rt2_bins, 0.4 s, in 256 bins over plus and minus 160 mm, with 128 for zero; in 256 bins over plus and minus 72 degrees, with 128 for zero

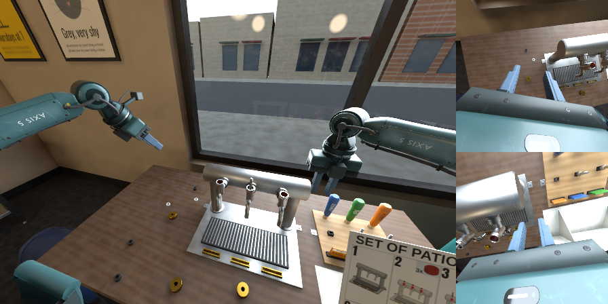R 516 -157 278, 0 0 -100, 0 -100 0, 26. L 501 395 365, 50 -19 -84, -38 -93 -2, 48. Base. Head 15 30. Camera 116 24 606, 83 23 -51, 26 -96 0

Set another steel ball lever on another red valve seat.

0 138 59 98 128 128 128 194 128 128 128 128 128 128 143 128 128 128 128 128
